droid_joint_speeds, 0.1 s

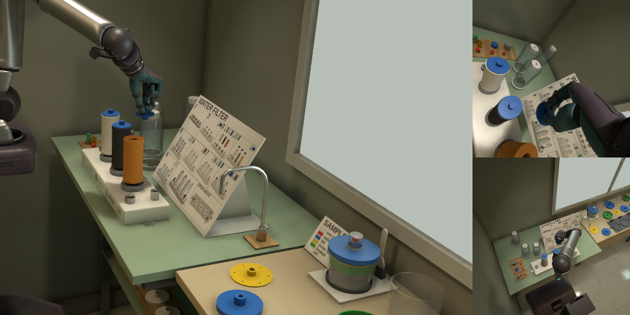R joints -8 10 -56 106 52 68 -107, 429 -177 257, 10 -6 -99, 80 60 4, 8, tips 15 35 125, 24 57 125, 7 58 126, -10 43 56, -22 41 51. Torso joints 626. Base. Camera -124 -1733 744, 46 82 -35, 89 -46 8

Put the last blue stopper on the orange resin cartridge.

[0.71, 0.37, -0.01, -0.15, 0.16, 0.55, -0.71, 1.00, 0.000, 0.000, 0.000, 0.000, 0.000, 0.000, 0.000, 0.000, 0.000, 0.000, 0.000, 0.000, 0.000, 0.000, 0.000, 0.000, 0.000, 0.000, 0.00]
